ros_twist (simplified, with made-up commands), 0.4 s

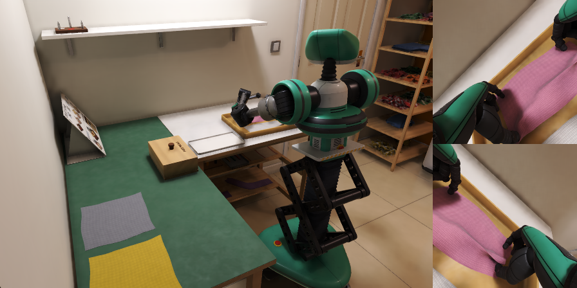R 656 -119 21, 1 0 -100, 99 10 1, 21, tips 15 22 124, 16 72 125, 7 44 72, -10 41 64, -22 40 58. L 654 88 26, -11 1 -99, -99 12 11, 52, tips 15 -1 124, 15 -93 125, 6 -43 74, -10 -40 66, -21 -39 60. Base. Camera -938 1017 815, 80 -38 -47, -43 -90 0

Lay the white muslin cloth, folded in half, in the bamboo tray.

right_twist: {linear: {x: 0.000, y: 0.001, z: 0.055}, angular: {x: 0.00, y: 0.00, z: 0.00}}
right_gripper: {position: 0.022}
right_thumb: {thumb_x: 0.000, thumb_y: 0.000, thumb_z: 0.000}
right_index: {index_x: 0.000, index_y: 0.000, index_z: 0.000}
right_middle: {middle_x: 0.000, middle_y: 0.000, middle_z: 0.003}
right_ring: {ring_x: 0.000, ring_y: 0.000, ring_z: 0.000}
right_little: {little_x: 0.002, little_y: -0.003, little_z: 0.002}
left_twist: {linear: {x: 0.000, y: -0.002, z: 0.053}, angular: {x: 0.00, y: 0.00, z: 0.00}}
left_gripper: {position: 0.052}
left_thumb: {thumb_x: 0.000, thumb_y: 0.000, thumb_z: 0.000}
left_index: {index_x: 0.000, index_y: 0.000, index_z: 0.000}
left_middle: {middle_x: 0.000, middle_y: 0.000, middle_z: 0.000}
left_ring: {ring_x: 0.000, ring_y: 0.000, ring_z: 0.000}
left_little: {little_x: 0.000, little_y: 0.000, little_z: 0.000}
cmd_vel: {linear: {x: 0.000, y: 0.000}, angular: {z: 0.000}}
